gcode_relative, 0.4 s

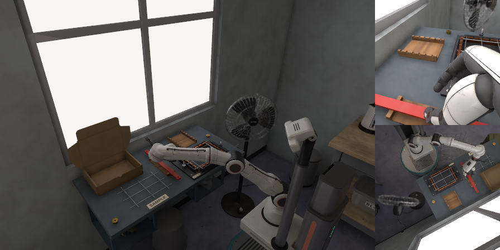R 717 344 80, 57 -4 -82, -2 -100 4, 21, tips 21 37 177, 22 95 178, 9 62 106, -14 57 94, -30 55 84. Base. Camera -381 1093 1101, 65 -56 -51, -66 -75 0

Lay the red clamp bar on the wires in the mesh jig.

G91 G1 X4.4 Y12.6 Z-11.1 A1.2 B0.3 C0.4 S20.6
